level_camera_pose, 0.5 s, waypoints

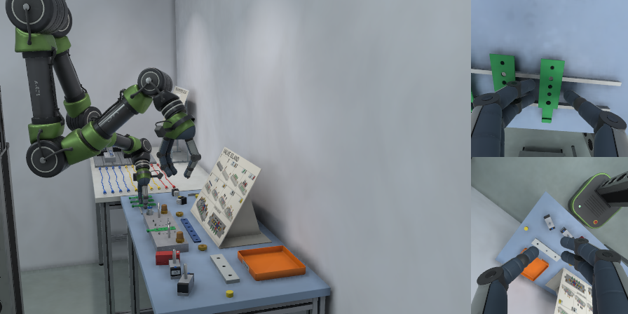R -147 309 1284, -1 100 0, -89 -1 46, 31, tips 0 -24 145, 12 24 147, -12 24 146. L -387 636 2060, 0 100 0, 30 0 -95, 41, tips 0 29 146, 12 -28 147, -12 -28 147. Base. Camera 1453, 0 21 98, 100 0 0
R463577571499600500411499546031t500500500i500500500m500500500 L403659765500600500530500405041t500500500i500500500m500500500 B500500500

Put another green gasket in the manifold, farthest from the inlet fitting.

Ri500500499m500499500 L403659765500600500530500405022t500491500i500510500m500509500
